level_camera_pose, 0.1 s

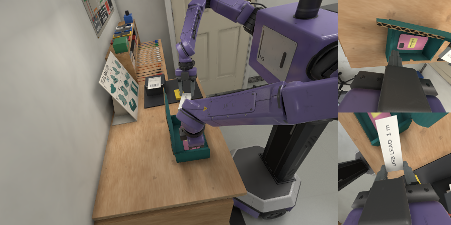R 7 531 707, -7 95 -29, -98 -1 22, 46. L 10 533 401, -2 96 27, -8 -27 96, 0. Base. Camera 642, -10 67 73, 99 15 0
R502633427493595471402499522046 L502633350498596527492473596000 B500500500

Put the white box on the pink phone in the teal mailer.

R501634411498595469400500505036 L503633350498596527492473596000
